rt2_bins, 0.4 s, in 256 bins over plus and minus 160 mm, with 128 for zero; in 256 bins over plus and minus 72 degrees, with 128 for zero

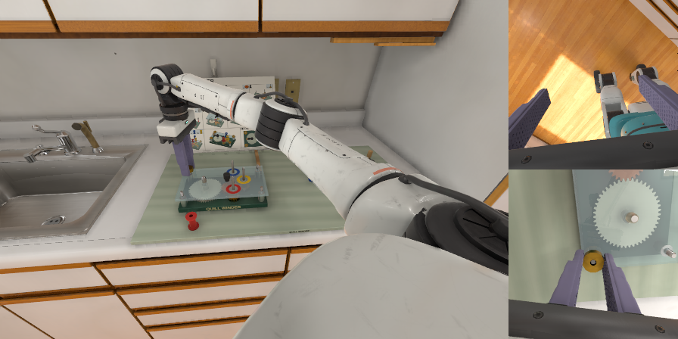R 615 -354 79, 0 0 -100, -51 86 0, 28. L 319 192 244, 0 0 -100, 0 -100 0, 128. Base. Head -51 35. Camera 125 -69 445, 51 -64 -57, -78 -62 0

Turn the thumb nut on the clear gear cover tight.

0 128 128 128 128 128 130 171 128 128 128 128 128 128 0 128 128 128 128 128
